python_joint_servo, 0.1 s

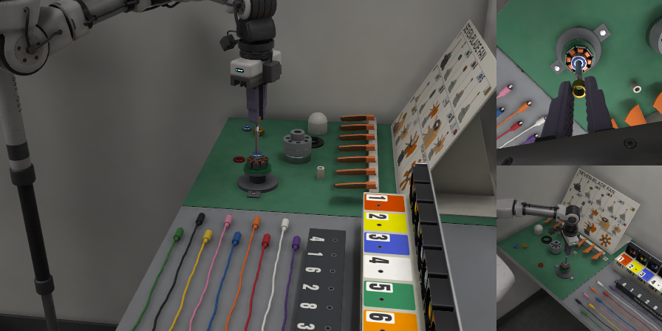R joints -57 102 86 106 -103 -90 -24, 723 23 974, 0 0 -100, 43 90 0, 14. Torso joints 628. Base. Camera 909 -1207 1437, -15 90 -42, 99 16 -1
arm.servo_j([-0.990, 1.789, 1.506, 1.847, -1.795, -1.571, -0.423])
arm.gripper.move(0.014)
torso.move(0.628)
base.move(0.000, 0.000, 0.000)

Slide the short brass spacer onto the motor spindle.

arm.servo_j([-0.991, 1.777, 1.516, 1.853, -1.780, -1.562, -0.427])
arm.gripper.move(0.000)
